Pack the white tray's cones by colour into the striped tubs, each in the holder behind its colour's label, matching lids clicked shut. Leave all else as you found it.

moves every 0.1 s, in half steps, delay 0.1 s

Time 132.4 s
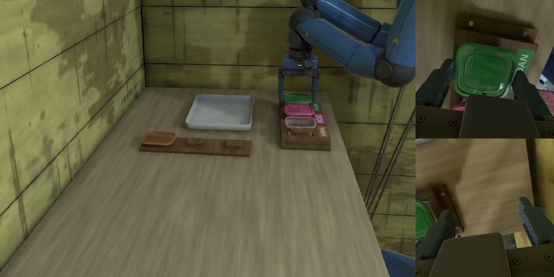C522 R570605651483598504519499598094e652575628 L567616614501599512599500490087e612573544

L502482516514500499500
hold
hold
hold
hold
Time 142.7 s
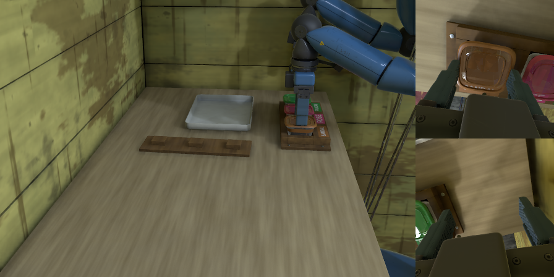C522 R570605651483598504519499598094e652575628 L562614564500600500511500599063e627576524

hold
hold
L500506500
L500512500
L500514500
L500518500
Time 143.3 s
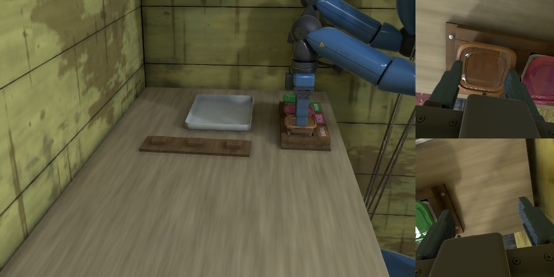C522 R570605651483598505519499598094e652575628 L562615564500600500511500599063e628576524

L500524500
L500528500
L502530500
hold
hold
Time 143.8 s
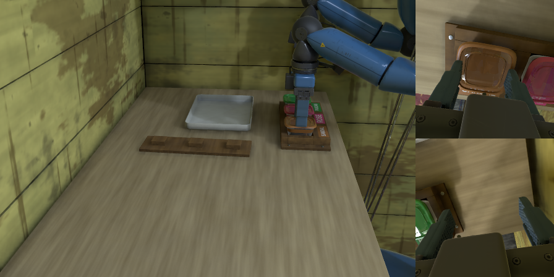C522 R571604651483598505519499598094e652575628 L562615564499600500511500599063e627576524

L501498498502500500500
L501466496503500503531
L498438490508500515500
L498426484513500526500
L500420477516500531500
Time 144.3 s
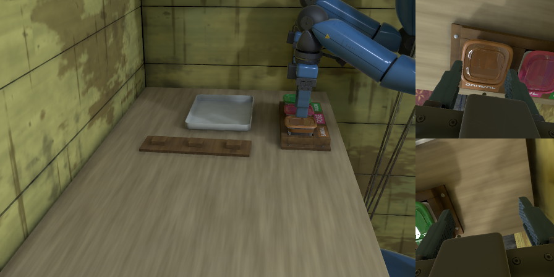C522 R569605651483599504519499598094e652575628 L561606563492600504511497599070e629576523

L499418473516500531500
L498432476511500526500
L496450483506500517500
L496474491504500507500
hold
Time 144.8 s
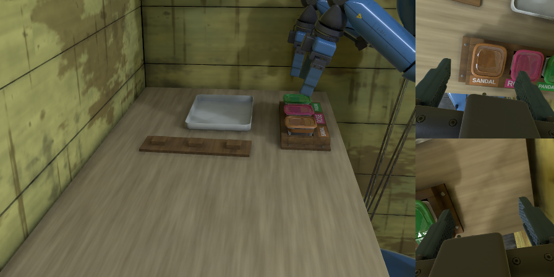C522 R570604651483598505519499598094e652575628 L561588557470594515513489599094e639575518

L500500500
hold
hold
hold
hold
